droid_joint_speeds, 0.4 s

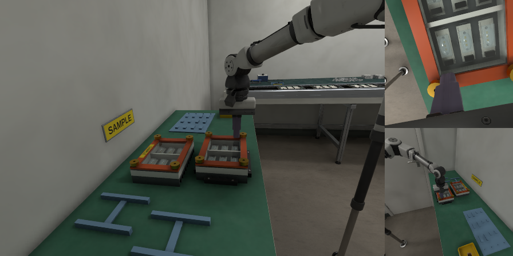R joints -43 104 109 107 -98 -69 -137, 720 -58 70, 1 1 -100, 97 -23 0, 0. Torso joints 682. Base. Camera 868 573 346, 0 -93 -36, -100 2 -6

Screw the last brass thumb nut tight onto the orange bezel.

[0.06, 0.00, -0.02, 0.12, 0.04, 0.00, -0.19, 1.00, 0.000, 0.000, 0.000, -0.002]
